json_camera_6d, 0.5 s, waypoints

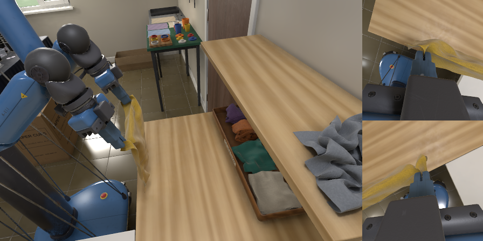R -160 56 506, 44 72 54, -15 65 -74, 2. L -187 -72 660, 40 61 68, 34 59 -73, 2. Base. Camera 668, -8 -76 -65
{"right": {"position": [-0.160, 0.056, 0.506], "rotation": [0.883, -0.248, -0.399, -0.152, 0.654, -0.742], "gripper": 0.002}, "left": {"position": [-0.187, -0.072, 0.660], "rotation": [0.849, -0.528, -0.027, 0.343, 0.590, -0.731], "gripper": 0.002}, "base": [0.000, 0.000, 0.000]}

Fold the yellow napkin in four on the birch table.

{"right": {"position": [-0.161, 0.057, 0.506], "rotation": [0.883, -0.248, -0.399, -0.152, 0.653, -0.742], "gripper": 0.004}, "left": {"position": [-0.187, -0.072, 0.660], "rotation": [0.849, -0.527, -0.028, 0.342, 0.590, -0.731], "gripper": 0.000}, "base": [0.000, 0.000, 0.000]}
